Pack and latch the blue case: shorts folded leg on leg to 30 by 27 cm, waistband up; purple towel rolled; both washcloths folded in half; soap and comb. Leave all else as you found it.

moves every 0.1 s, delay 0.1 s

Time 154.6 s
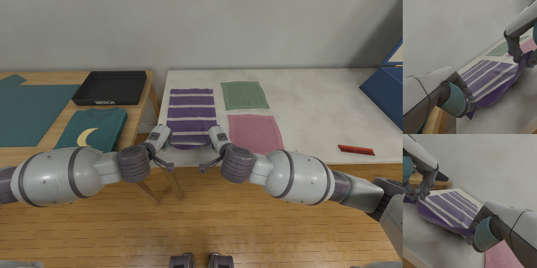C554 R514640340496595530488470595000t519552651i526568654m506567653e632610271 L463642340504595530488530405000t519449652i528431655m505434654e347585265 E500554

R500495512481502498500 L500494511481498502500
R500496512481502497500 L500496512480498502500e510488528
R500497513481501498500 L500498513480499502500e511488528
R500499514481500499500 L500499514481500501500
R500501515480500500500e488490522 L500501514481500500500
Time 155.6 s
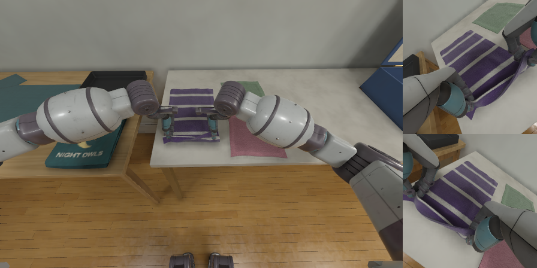C554 R514639351500592461490538592000t519552651i526568654m506567653e616602296 L462641351500592461490462408000t519449652i528431655m505434654e360578291 E500554

R500504516481500500500 L500504516481500500500
R500506516481500500500 L500506516481500500500e522500524
R500508516481500500500 L500508516481500500500
R500510516482500500500e477495518 L500510516482500500500
R500512514483500500500e480489519 L500512515483500500500
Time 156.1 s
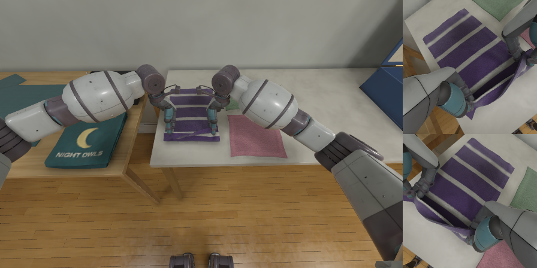C554 R514641357500576435489564576000t519552651i526568654m506567653e607601303 L462642357500577436490436424000t519449652i527431655m505434654e369578300 E500554

R500511513485500499500e484485519 L500511514485500500500
R500510510488500500500e487486516 L500510510488500500500
R500507507492500500500e491489512 L500507507492500501500
R500502504496500500500 L499502503496501501500
R500501500 L500501500
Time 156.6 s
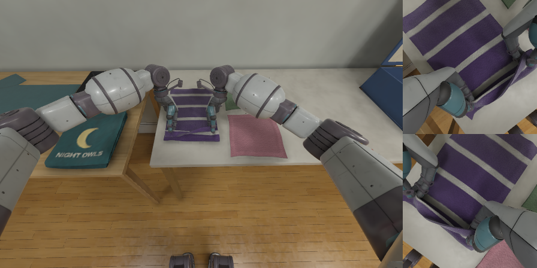C555 R514645362500558419489581558000t519552651i526568654m506567653e599596311 L462647362501558419490419442000t519449652i527431655m505434654e381581308 E500554

L499500499500500500500
L500500500
hold
hold
hold
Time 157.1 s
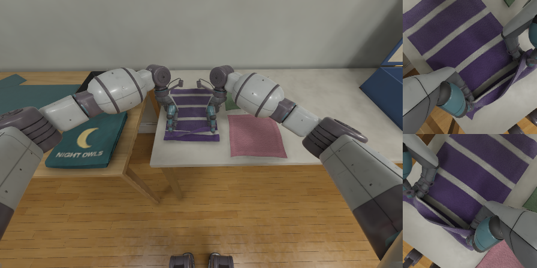C554 R514645362500557418490582557000t519552651i526568654m506567653e599596312 L462647362500557418490419443000t519449652i527431655m505434654e382581309 E500554

R501501501
hold
hold
hold
L499499499t506469486i501524490m501510495
Lt504483493i502515494m501505497
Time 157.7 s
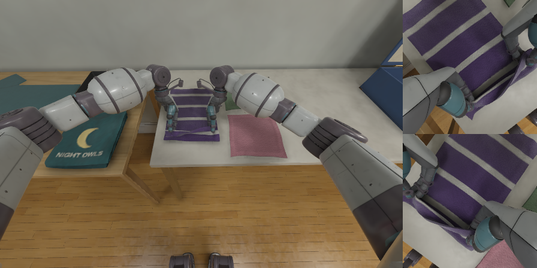C554 R514646362500557418490581557000t519552651i526568654m506567653e599596312 L462647362500558418490419443000t520449652i528431655m505434654e382581309 E500554

L500498499t501501500i499501499m501497500
L500498499t500504501i496499500
L500497499t501508502i497496500m500494501
L499498498t501506501i498498500m500497501
L500498498t500508500i498495499m500495500
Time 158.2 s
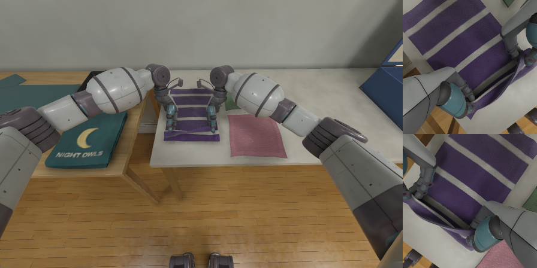C554 R514646362500557418490581557000t519552651i526568654m506567653e599596312 L462646362500558418490419443005t522454654i530429655m506429654e381581309 E500554

Li500495500m500495500
L500499500
Lt500501500m500498500
hold
hold
L500500503
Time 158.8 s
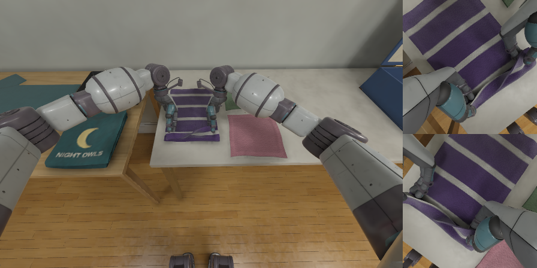C554 R514646362500557418490581557000t519552651i526568654m506567653e599595312 L462645361500558418490419443016t521461653i530424655m506424654e381581308 E500554

L500501506
L501501510
L501501513t500501500i500499500m500499500
L500500516501500500500
L500500518503500500500
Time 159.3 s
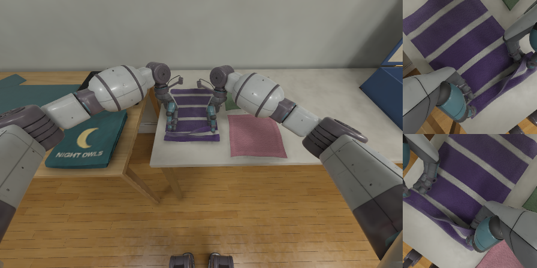C554 R514646362500557418490581557000t519552651i526568654m506567653e599595312 L462646366500558418490419443017t521461653i530423655m506423654e384581311 E500554

L500499519505500500500t500503500i500497500m500497500
L500498518506500500500t500501500i500499500m500498500
L499497513506500500500t500504500i500496500m500496500
L500497507507500500500t500501500i500499500m500499500
L500496503507500500500t500504500i500496500m500496500
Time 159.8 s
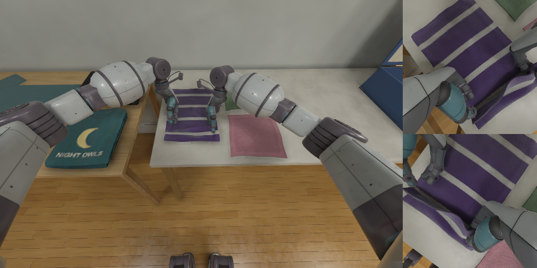C554 R514646362500557418490581557000t519552651i526568654m506567653e599595311 L462645374500564423490424436023t521464653i530420655m506420654e386579312 E500554

L500496501507500500500t500501500i500499500m500499500
L500496501506500500500t500504500i500496500m500496500
L500495501506500500500t500501500i500499500m500499500
L500494501506500500500t500504500i500496500m500496500e491494496
L500493501507500500500t500501500i500499500m500499500
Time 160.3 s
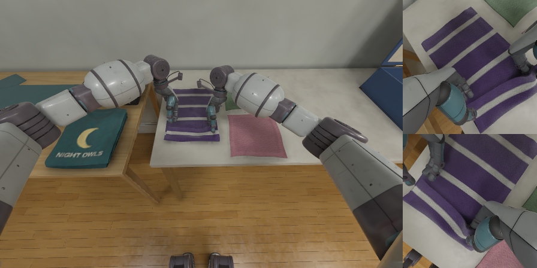C554 R514646362500557418490581557000t519552651i526568654m506567653e599596312 L462643375500572431490431428030t521467653i530417655m506417654e382578310 E500554

L500493500507500500500t500504500i500496500m500496500
L500494500506500500500t501501500i500499500m500499500
L499493500506500500500t501504500i500496500m500496500
L500492500506500500500t500501500i500499500m500499500
L500491499506500500500t500504500i500496500m500496500
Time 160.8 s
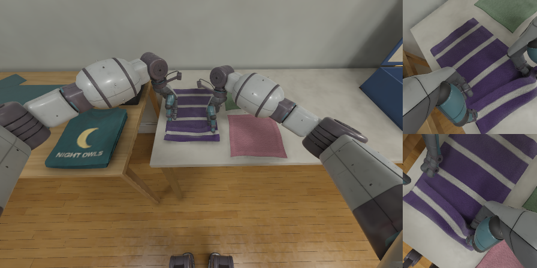C554 R514646363500557418490581557000t519552651i526568654m506567653e599596311 L462640376500580440490440420038t522471653i530413655m506412654e377576308 E500554

L500491500506500500500t500501500i500499500m500499500
L500491500506500500500t500505500i500496500m500496500
L500492500505500500500t500501500i500499500m500499500
L500493499504500500500t500504500i500496500m500496500
L500495499503500500500t500506500i500495500m500495500
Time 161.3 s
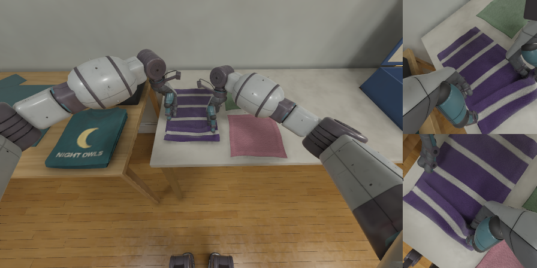C554 R514646363500557418490581557000t519552651i526568654m506567653e599596312 L462636376500585448490448415045t521474653i530409655m506409655e374575306 E500554

hold
hold
hold
hold
R500499499
Rt505523491i503483493m500493497
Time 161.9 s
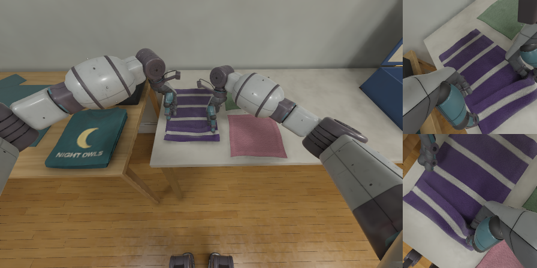C554 R514646362500557418490581557000t519552651i526568654m506567653e599595312 L462635376500587450490450414056t521480653i530404655m506404655e373574305 E500554

R500498499t503505498i503494498m500500499
R500498499t502495502i503501501m499503501
R500498499t501489502i502506501m500507501
R500498499t502492501i501503500m500505501
R500498499t501492501i501506500m500505501
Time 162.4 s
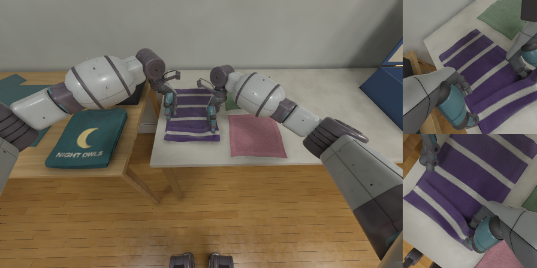C554 R514645362500557418490582557009t521543653i530572655m506572654e599595311 L462635376500587450490450414056t521480653i530404655m506404655e373574305 E500554

R501498499t500496500i500504500m500505500
Rm500505500
Rm500504500
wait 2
R499501502 L501499500502500499500i500499500
R500501505 L503499499504501499500
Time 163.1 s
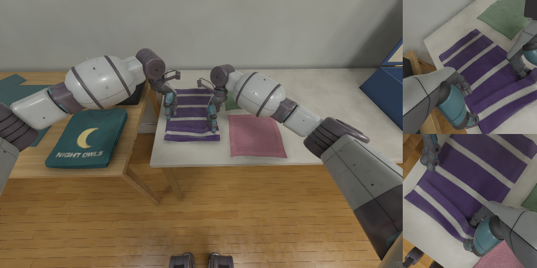C554 R515644362500557418490581557016t521540653i530576655m506577654e600595311 L462635376500587450490450414056t521480653i530404655m506404655e373574305 E500554

R500502509 L504498497507502499500t500504500i500496500m500496500
R500502512t500498500i500502500m500505501 L505499494509502499500t500501500i500499500m500499500
R500501515502500500500t500497500m499506501 L506498491510502499500t500504500i500497500m500496500
R500500518504500500500t500498500 L507497489511502499500t500501500i500499500m500499500e488499489
R500500518506500500500t500496500i500504500m499510502 L507496488511503499500t500504500i500496500m500496500e487498488
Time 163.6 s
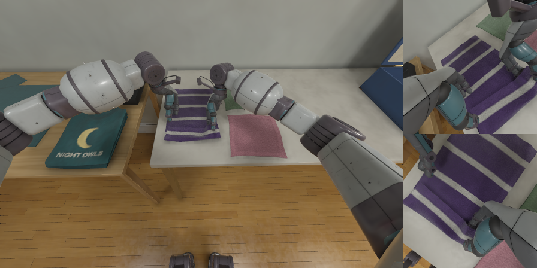C554 R515644366500558419490581558018t521538653i530578655m506576654e597594313 L464634374500592461486461409060t521482653i530402655m506402655e369575301 E500554

R500499516508500500500t500499500i500502500m500508502 L507497487511503499500t500501500i500499500m500499500e487500488
R500497509510499500500t500496500i500504500m500511501 L504499489507502499500t500504500i500496500m500496500
R499497503511499501500t500499500i500501500m500508501 L503500492504501499500t500501500i500499500m500499500
R498495499512498502500t500495500i500504500m500510501 L502499495t500504500i500496500m500496500
R499495498512498502500t500498500i500502500m500505501 L502500495501501500500t500501500i500499500m500499500
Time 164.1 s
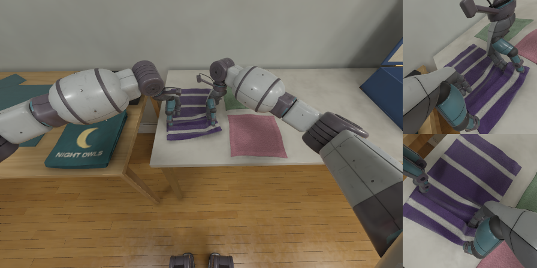C554 R514643373500571429489570570030t521534653i530582655m505587655e601592313 L467633369500597476482476404068t521486653i530398655m506397655e364575296 E500554

R497494497512498501500t500495500i500505500m501506500 L501500496501501500500t501505500i500496500m500496500
R497493497512499501500t500498500i500502500m500497499 L501500496t501502500i500499500m500499500
R495493496512499501500t500495500i500505500m500499499 L501500496501500500500t500505500i500496500m500496500
R495492496512499501500t500497500i500502500m500496499e513497493 L501499496502501500500t500501500i500498500m500498500
R494492495512498501500t501495500i500505500m500502500e512497494 L501499496t500504500i500495500m500495500
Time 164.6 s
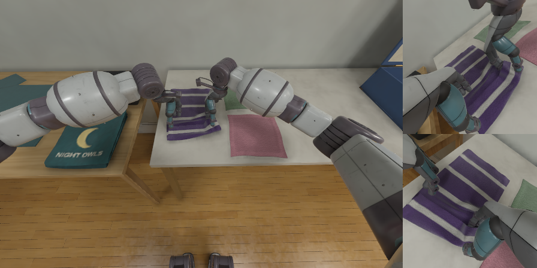C554 R513641372501583444486555582038t521530653i530587655m506590655e606593309 L468633367500597477481478404076t521490653i530394655m506394655e363575295 E500554

R493491495512498501500t501498500i500501500m501500500 L501499497t500502500i500498500m500498500
R493493493511499501500t500496500i500504500m500504500 L501501497501500500500t500503500i500497500m500497500
R492491493511499502500t500499500i500501500m500501500 L501500498502501500500t500502500
R492490491512498501500t500495500i500504500m500504500 L501500498t500502500
R492490490512498501500t500499500i500501500m500501500 L501500498502501500500m500499500
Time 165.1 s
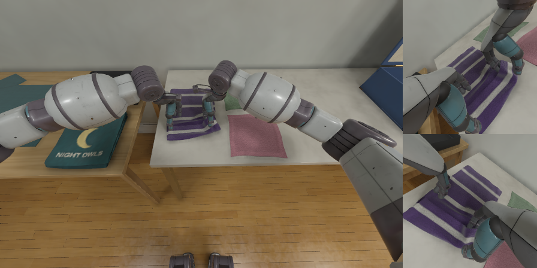C554 R509636370500593464482535592047t521525653i530592655m506592654e612592306 L468633365500598480480481404084t521494653i530389655m505389655e362575294 E500554

R492490489511499501500t500496500i500504500m500504500
R492491490509499501500t500499500i500501500m500501500 L500500499t500501500
R493493492507499501500t500496500i500504500m500504500 L500500500501500500500
R495495494505499501500t500493500i500506500m500506500
R497497497503499500500t500490500i500510500m500509500
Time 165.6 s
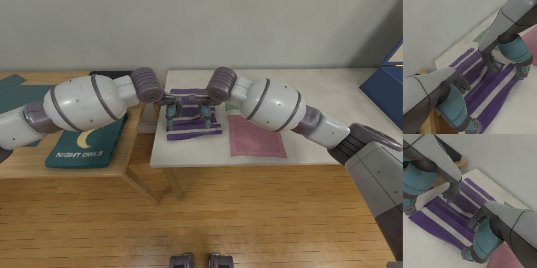C554 R505632366500598480480520596053t521521653i530595655m506595655e614593304 L468633365500598482479483404086t521495653i530389655m505389654e362575294 E500554

R499499499t500489500i500511500m500511500
R500500500500500500500t500488500i500511500m500511500
hold
hold
Rt501500500i499500500m500500499 L500500499i500499500m500499500
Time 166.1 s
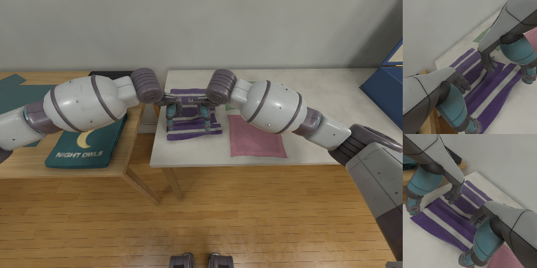C554 R505632365500598483479517596084t521506653i530610655m506610655e615594303 L468633365500598483479483404086t521495653i530389655m505389654e362575293 E500554

R503501501501501500500t500501500m500499500 L500501499501499499500
R505502501502502500500t500502500i500499500m500498500 L501502498502498499500t500501500i500498500m500498500
R509504501504503501500t500503500m500499500 L502504497504497499500
R511505501506504501500t500508500i500496500m500498500 L504505496506497499500t500502500i500498500
R512509501507504501500t500503500i500498500m500498500e513503487 L504509495507496499500
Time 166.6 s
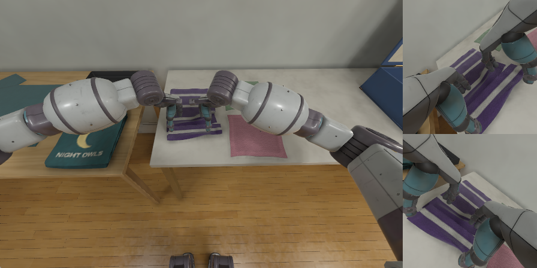C554 R507632365499599485481514597083t521506653i530610655m506610654e617594301 L469634364501599485481486403088t521496653i530388655m505387654e361576292 E500554

R511511501507505502500t500503500e512504487 L504511495507495499500t500503500i500498500m500498500
R510514501507505502500t500512500i500492500m500494500 L503514495507495498500t500502500
R508517500507505502500t500502500i500498500m500497500 L502516496507495498500t500502500
R505517501507505501500i500501500m500499500 L501518497507495499500
R502518501506504501500i500500499m500499500 L501519498506496499500
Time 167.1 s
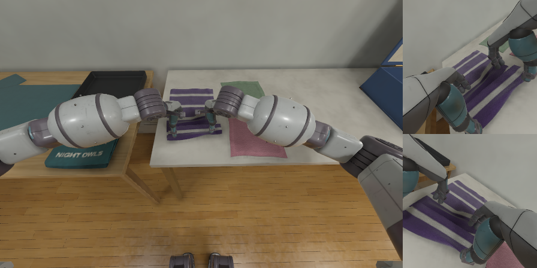C554 R512638367495600498489502599066t522517653i530603655m506604654e622597294 L471639363504600498489498401093t521499653i530385655m505385654e360582288 E500554

R500520501505502500500i500498500 L500520498504498499500e500509494
R500521501i500498500 L500520499502499500500e500507495
R500518501502500500500 L500518500502500500500e501506497
R500513500 L500514500
R500508499 L499509499
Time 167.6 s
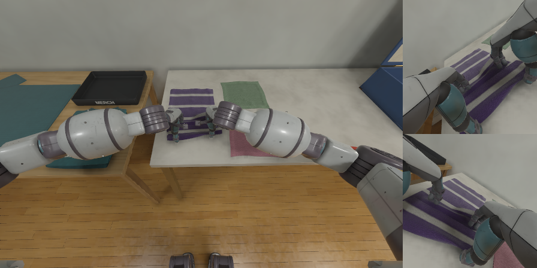C554 R512647368495600505493494600071t521513653i530604655m506604654e622602290 L471649362505600505493505400094t521499653i530385655m505385654e361587285 E500554

R500501500
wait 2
Rt500501500i500499500m500499500 Lt500499500m500501500
R500501499t500505500i500497500 L500500499t500496500i500501500m500502500
R500501498t501512500i500492500m500496500 Lt501482501i499510501m501506500
R501501498t501521498i500487499m500493499 L500500498t502468499i499520500m501511499
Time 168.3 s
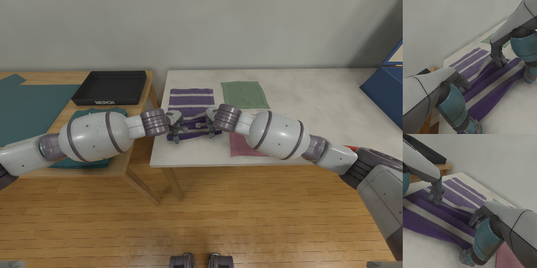C554 R512649367495600505493494600069t521513653i530603655m506603654e622603289 L471651362505600505493505400092t521498653i530385655m505386654e361588285 E500554

R501501498t502526496i500484498m500490499 L500500498t502462496i499525499m500514499
R500501498t501517497m500490499 L500500498t502471494i500520497m500514498
R500500497t500505499m500492500 L500500498t501481494i500518496m500518498
R500500497t499498501i500498500 L500500498t500493498m500515499
R500500497t499493502i500502501m500499501 L500500497t499506502i501500500m500505501
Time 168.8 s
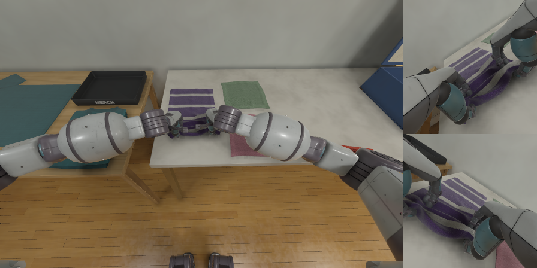C554 R512649366495600506493494600029t523539650i530585653m506591653e623603289 L471651361505600505493505400025t524456649i529415653m506406653e360588284 E500554

R500500498t499491502i500504501 Lt498514504i500493502
R500501498t499486502i500509501m500505501 L500500498t498523504i500486503m500492502
R501501498t499493501i500503501m500500501 L500500498t499513503i500494502m500499501
R501501497t500493501i500505501m500503501 L500500497t499510502i500495501m500497501
R500501497t500497500i500501500m500501500 L500500497t500502500i501500500m500501500
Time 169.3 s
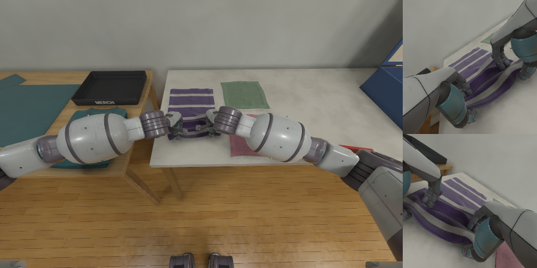C554 R512649365495600506493494600046t521526653i530592654m506592654e623604288 L471651360505600505493505400045t522473653i530409655m506408654e360588284 E500554

R500501497t500497500m500502500 Lt500504500i500496500m500496500
R500501497t500499500i500499500m499500500e501497500 L499501498t500500499i500500499m500501500
L499501498t500503500i500497500m500497500
R500501498t500501500m500498500 L500500497t500501500i500499500m500499500
R501501497t500504500i500498500 L500500497t500503500i500497500m500496500
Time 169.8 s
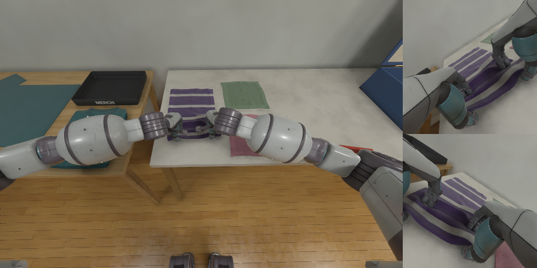C554 R512649364495600506493494600050t521523653i530592655m505594655e624603288 L470651359505600505493506400049t521477653i530407654m506407654e360588283 E500554

R501501497t501511499i500493499m501496499 L500500498t500501500i499500500m500499500
R500501497t501520496i500487497m500493498 L500500498i500501500m500501500
R500501497t502524494i500484496m500490497 L500500497t500498500
Rt501517496i500489498m500492499 Lt500497500m500501500
R500500498t500505499i500496500 L499500498t501488499i500506499m500503499
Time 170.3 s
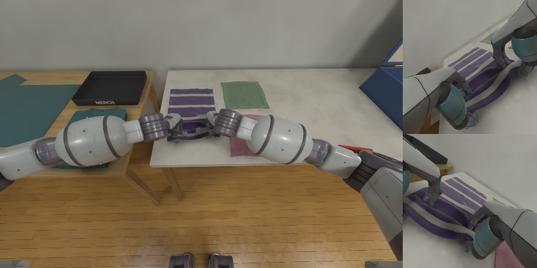C554 R513650362495600506493494600021t522542650i530580652m506587653e624604287 L470651357505600505493505400052t521479653i530406655m506406654e359588282 E500554

R500500498t499497502i500500501 L500500498t502478496i500514498m500507498
R500500497t499495502i500501501m500499501 L500500498t503468491i500521495m500511497
R500500497t499493502i500503501m500500501 L500500498t502472491i500519495m500512497
R500500498t499491502i500505501m500501501 L499500498t501485496i500511498m500509499
R501501498t499489503i500506502 L499501497t499497501i500505500
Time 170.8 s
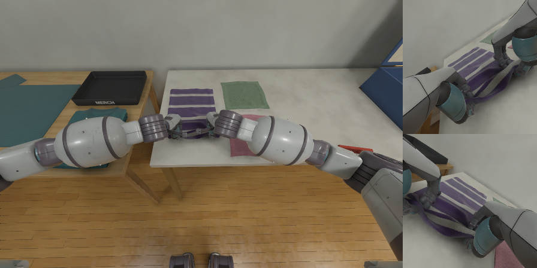C554 R513650361495600506493494600018t522542651i530578653m506583654e624604287 L470651356505600505493505400010t524450647i530423651m506416652e359588282 E500554

R501501498t500493502i500503502m500500501 L500500497t499502502i500504500m500501501
R500501497i500501501 Lt498504502i500503500m500501501
R500501497t500501500i500499500 L500501498t498504502i500502500m500501501
R500501497t500501500m500497500 L500501498t499505502i500500501m500500501
R500501498t500502500i500498500 L499501497t499507502i500498501m500499501
